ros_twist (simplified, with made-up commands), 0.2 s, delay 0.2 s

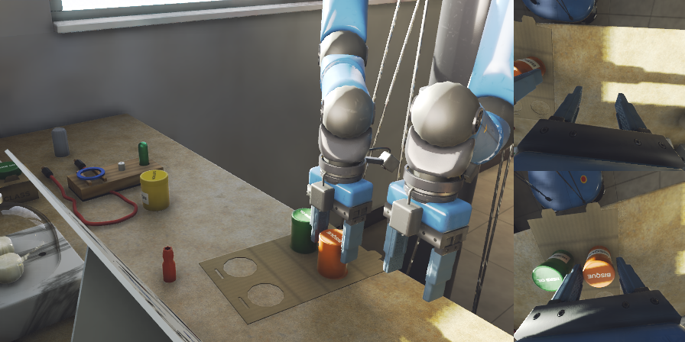R 457 191 55, 0 0 -100, 2 100 0, 61. L 471 353 97, 4 1 -100, 9 100 2, 61. Base. Camera 961 672 499, -53 -74 -42, -82 58 2

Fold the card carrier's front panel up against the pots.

right_twist: {linear: {x: -0.012, y: -0.016, z: 0.132}, angular: {x: 0.03, y: 0.04, z: -0.09}}
right_gripper: {position: 0.021}
left_twist: {linear: {x: 0.000, y: 0.000, z: 0.000}, angular: {x: 0.00, y: 0.00, z: 0.00}}
left_gripper: {position: 0.061}
cmd_vel: {linear: {x: 0.000, y: 0.000}, angular: {z: 0.00}}
